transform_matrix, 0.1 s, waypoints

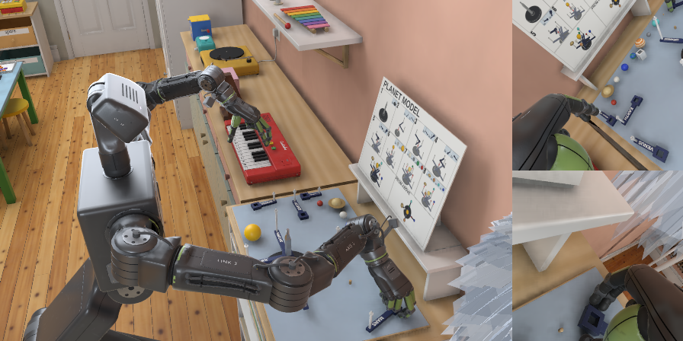R 632 -248 804, 0 0 -100, 45 -89 0, 37, tips 15 21 124, 23 73 125, 6 73 125, -10 41 66, -22 39 59. L 393 310 1024, 0 0 -100, -90 43 0, 96, tips 15 12 123, 24 -105 124, 6 -106 125, -10 -40 66, -22 -39 60. Base. Camera 139 -1040 1802, 17 82 -54, 97 -23 -5
right matrix: 0.893 0.449 0.002 0.632 0.449 -0.893 0.001 -0.248 0.002 0.000 -1.000 0.804; gripper: 0.037; thumb: 0.015 0.021 0.124; index: 0.023 0.073 0.125; middle: 0.006 0.073 0.125; ring: -0.010 0.041 0.066; little: -0.022 0.039 0.059
left matrix: -0.428 -0.904 0.001 0.393 -0.904 0.428 0.002 0.310 -0.002 0.000 -1.000 1.024; gripper: 0.096; thumb: 0.015 0.012 0.123; index: 0.024 -0.105 0.124; middle: 0.006 -0.106 0.125; ring: -0.010 -0.040 0.066; little: -0.022 -0.039 0.060
base: 0.000 0.000 0.000

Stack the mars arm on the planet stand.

right matrix: 0.893 0.449 0.002 0.632 0.449 -0.893 0.001 -0.249 0.002 0.000 -1.000 0.804; gripper: 0.029; thumb: 0.015 0.025 0.124; index: 0.023 0.068 0.125; middle: 0.006 0.069 0.125; little: -0.021 0.039 0.059
left matrix: -0.428 -0.904 0.002 0.393 -0.904 0.428 0.002 0.310 -0.003 -0.001 -1.000 1.025; index: 0.023 -0.106 0.124; little: -0.021 -0.039 0.061
base: 0.000 0.000 0.001
